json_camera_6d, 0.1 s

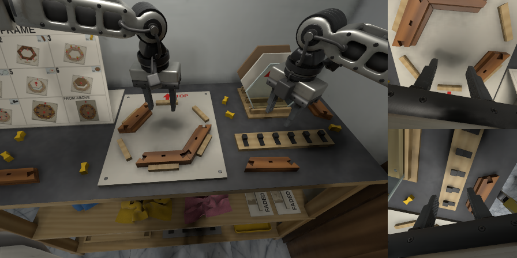R 227 -38 480, 0 67 75, 53 63 -57, 52. L -89 -66 505, 0 67 75, -100 -7 6, 52. Base. Camera 443, 0 -67 -75
{"right": {"position": [0.227, -0.038, 0.480], "rotation": [0.849, -0.392, 0.353, 0.528, 0.634, -0.566], "gripper": 0.052}, "left": {"position": [-0.089, -0.066, 0.505], "rotation": [-0.086, 0.742, -0.664, -0.996, -0.065, 0.057], "gripper": 0.052}, "base": [0.000, 0.000, 0.000]}

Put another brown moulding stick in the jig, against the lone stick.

{"right": {"position": [0.227, -0.038, 0.480], "rotation": [0.849, -0.393, 0.352, 0.528, 0.634, -0.565], "gripper": 0.052}, "left": {"position": [-0.090, -0.066, 0.505], "rotation": [-0.086, 0.742, -0.664, -0.996, -0.065, 0.057], "gripper": 0.052}, "base": [0.000, 0.000, 0.111]}
